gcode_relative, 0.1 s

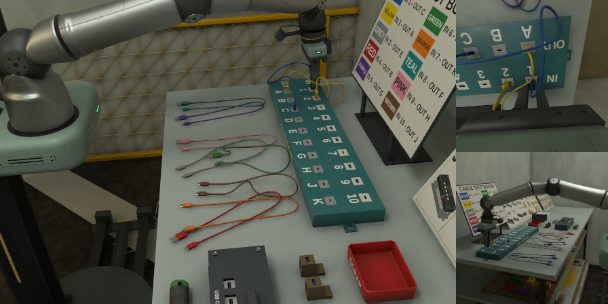R 735 179 58, 9 0 -100, 0 100 0, 14. Camera 432 -1041 656, 3 83 -55, 100 -7 -5

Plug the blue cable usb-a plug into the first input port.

G91 G1 X0.1 Y0.1 Z-0.5 A0.0 B0.0 C0.0 S28.1
